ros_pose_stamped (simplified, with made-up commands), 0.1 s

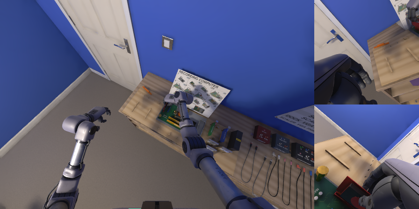R 591 -86 107, 5 6 -100, 44 89 8, 6, tips 15 38 124, 22 59 125, 5 58 125, -12 43 56, -28 40 50. L 432 342 246, 0 0 -100, -97 26 0, 32, tips 15 -23 124, 23 -71 125, 5 -70 125, -11 -40 66, -27 -38 59. Base. Head 0 66. Camera 220 0 926, 41 0 -91, 0 -100 0
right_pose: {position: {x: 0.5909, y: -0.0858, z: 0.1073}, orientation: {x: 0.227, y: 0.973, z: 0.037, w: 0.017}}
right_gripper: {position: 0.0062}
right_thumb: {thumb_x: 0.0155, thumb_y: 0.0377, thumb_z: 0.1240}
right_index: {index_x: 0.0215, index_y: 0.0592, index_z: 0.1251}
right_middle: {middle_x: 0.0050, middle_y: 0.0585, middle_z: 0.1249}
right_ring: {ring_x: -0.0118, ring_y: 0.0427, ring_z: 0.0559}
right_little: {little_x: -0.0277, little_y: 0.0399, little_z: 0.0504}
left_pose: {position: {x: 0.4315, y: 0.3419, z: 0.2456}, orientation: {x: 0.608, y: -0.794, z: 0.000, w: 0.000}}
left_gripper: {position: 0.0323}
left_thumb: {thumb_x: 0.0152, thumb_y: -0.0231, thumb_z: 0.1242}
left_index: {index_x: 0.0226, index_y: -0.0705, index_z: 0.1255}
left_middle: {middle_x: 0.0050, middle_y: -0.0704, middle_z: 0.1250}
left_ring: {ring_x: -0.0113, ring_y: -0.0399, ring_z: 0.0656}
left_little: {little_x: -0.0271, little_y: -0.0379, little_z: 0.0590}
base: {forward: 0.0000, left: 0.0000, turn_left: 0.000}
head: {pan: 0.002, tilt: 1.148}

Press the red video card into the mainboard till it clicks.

right_pose: {position: {x: 0.5904, y: -0.0859, z: 0.1032}, orientation: {x: 0.228, y: 0.973, z: 0.037, w: 0.017}}
right_gripper: {position: 0.0000}
right_thumb: {thumb_x: 0.0223, thumb_y: 0.0769, thumb_z: 0.1009}
right_index: {index_x: 0.0195, index_y: 0.0372, index_z: 0.1150}
right_middle: {middle_x: 0.0050, middle_y: 0.0373, middle_z: 0.1130}
right_ring: {ring_x: -0.0116, ring_y: 0.0427, ring_z: 0.0558}
right_little: {little_x: -0.0273, little_y: 0.0392, little_z: 0.0509}
left_pose: {position: {x: 0.4316, y: 0.3419, z: 0.2457}, orientation: {x: 0.608, y: -0.794, z: 0.000, w: 0.000}}
left_thumb: {thumb_x: 0.0158, thumb_y: -0.0233, thumb_z: 0.1242}
left_index: {index_x: 0.0225, index_y: -0.0705, index_z: 0.1255}
left_middle: {middle_x: 0.0050, middle_y: -0.0710, middle_z: 0.1250}
left_ring: {ring_x: -0.0115, ring_y: -0.0400, ring_z: 0.0653}
left_little: {little_x: -0.0275, little_y: -0.0382, little_z: 0.0588}
base: {forward: 0.0000, left: 0.0001, turn_left: 0.000}
